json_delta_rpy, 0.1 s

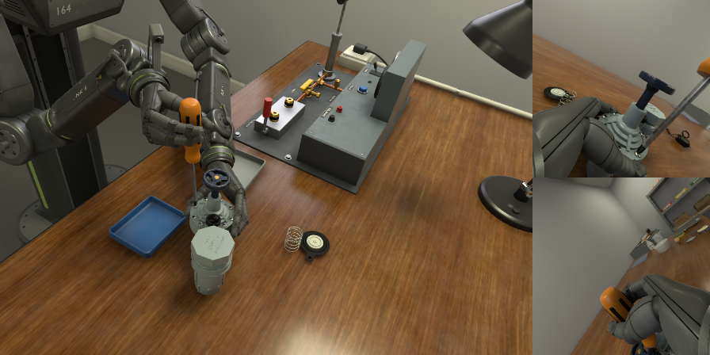R 576 -218 244, 99 14 -9, 14 -99 1, 15, tips 12 25 104, 21 53 105, 6 51 104, -8 37 49, -18 35 43. L 601 -222 69, 8 -95 -31, -100 -9 0, 71, tips 15 1 105, 17 -87 105, 3 -79 106, -10 -77 103, -23 -77 90. Camera 840 -581 566, -29 69 -67, 87 49 12

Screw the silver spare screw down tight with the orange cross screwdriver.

{"right": {"grip": 0.24, "index": {"index_x": 0.0, "index_y": -0.1, "index_z": 1.0}}, "left": {"grip": 0.70}}
